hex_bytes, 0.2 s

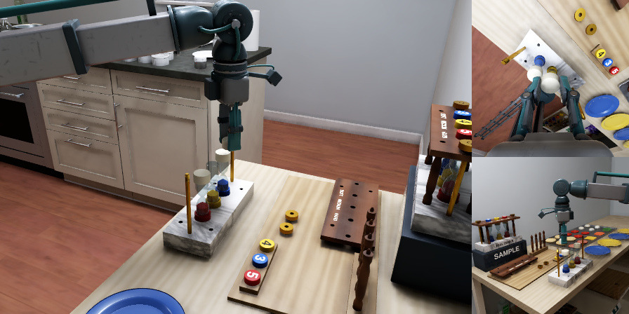R -8 309 729, 0 100 1, 40 0 -91, 32. Base. Camera 488, 1 43 90, 100 -1 0

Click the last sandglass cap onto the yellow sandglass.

73580688E7E57FD7CDCB2800800800
